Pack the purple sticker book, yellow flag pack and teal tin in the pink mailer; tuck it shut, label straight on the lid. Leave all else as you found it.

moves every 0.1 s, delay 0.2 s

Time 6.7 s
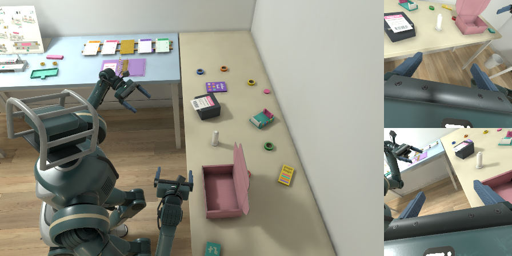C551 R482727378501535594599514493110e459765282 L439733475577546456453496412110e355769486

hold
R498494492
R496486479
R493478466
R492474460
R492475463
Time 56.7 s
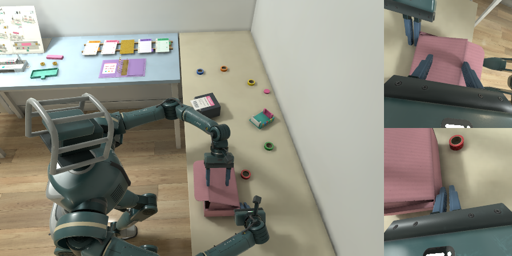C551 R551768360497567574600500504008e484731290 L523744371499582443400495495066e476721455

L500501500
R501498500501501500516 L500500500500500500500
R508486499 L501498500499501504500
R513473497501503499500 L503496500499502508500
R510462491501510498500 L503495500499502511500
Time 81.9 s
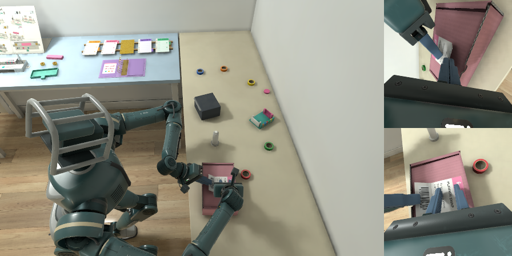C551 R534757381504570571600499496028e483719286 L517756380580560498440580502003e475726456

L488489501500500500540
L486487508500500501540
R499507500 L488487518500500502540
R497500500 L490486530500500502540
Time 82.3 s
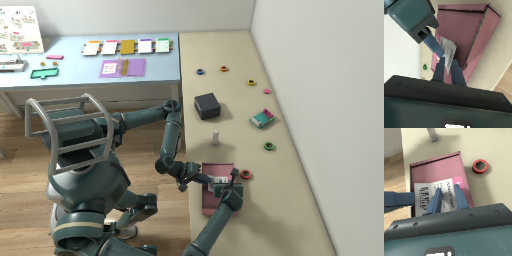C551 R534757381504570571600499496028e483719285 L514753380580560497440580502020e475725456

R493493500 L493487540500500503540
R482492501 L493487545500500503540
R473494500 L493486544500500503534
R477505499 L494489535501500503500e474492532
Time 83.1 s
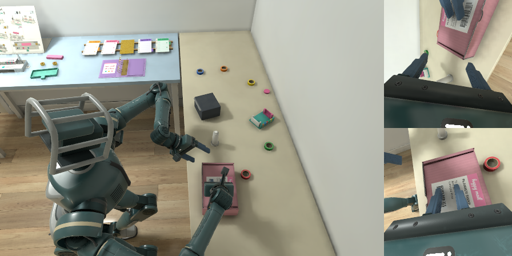C551 R525757382504571571600499496028e481717281 L508742406576565497435576503090e459719481

R499508500
hold
hold
hold
hold
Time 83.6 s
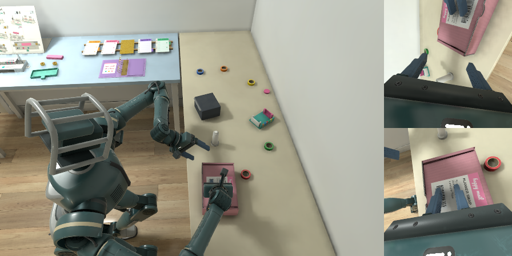C551 R525758382504570571600498495028e481718280 L508742408576565497435576502090e458719483

L502501500
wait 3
R498493496499500502540 L500490510496500503500
R495480490499500502540 L500480521491500506500
R490469478499500501540 L500471530486499507500
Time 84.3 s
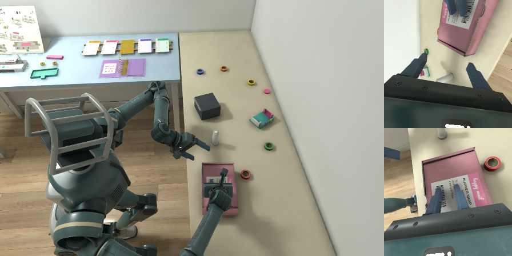C551 R525758382504570571600498495028e480718280 L508742408576565497435576502090e458720483

R483471466499500500540 L499470531485499508500
R481474459500500500538 L499473527487500507500
R480474458 L499479520491500505500
R480473458e472490467 L500489511495500503500
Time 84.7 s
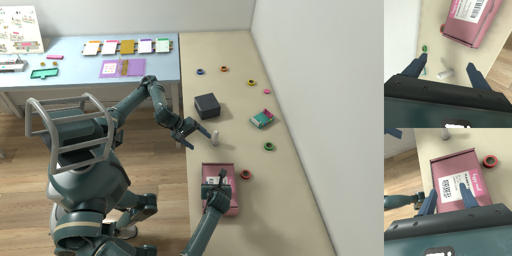C551 R520748374504571570600500495056e476714273 L508732418569571487427568490090e446718492

R481475460e472492470 L501496504
R484480467
R489486476
R494492486
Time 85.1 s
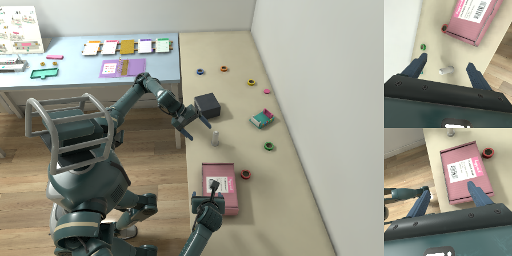C551 R512737356504570571600500495085e464710259 L508726424565573480424563484090e441717496

hold
hold
hold
hold
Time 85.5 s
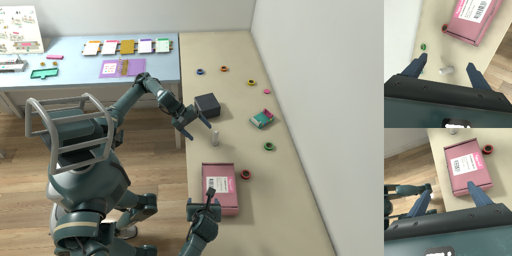C551 R508733350503570571600500495085e459710254 L508726424565573480424563484090e441717496

hold
L499501500
hold
hold
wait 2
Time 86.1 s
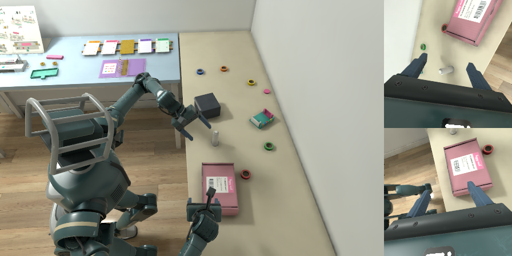C551 R508733350503571571600500495085e459710254 L508727424565573480424563484090e441717496

hold
hold
hold
hold
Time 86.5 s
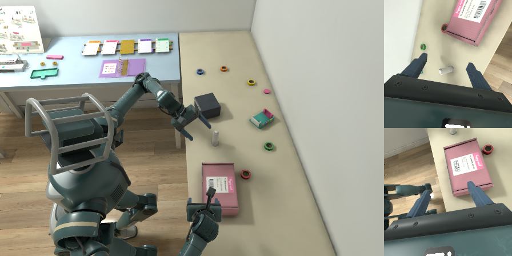C551 R508733350503571571600500495085e459710254 L508727424565573480424563484090e441717496

hold
hold
hold
hold
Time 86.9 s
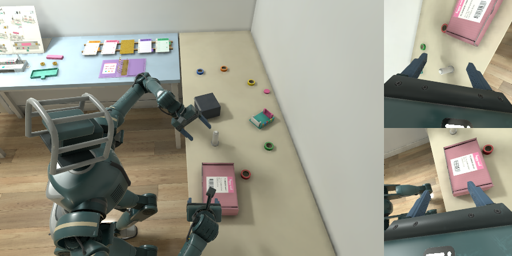C551 R508733350503571571600500495085e459710254 L508727424565573480424563484090e441717496

done
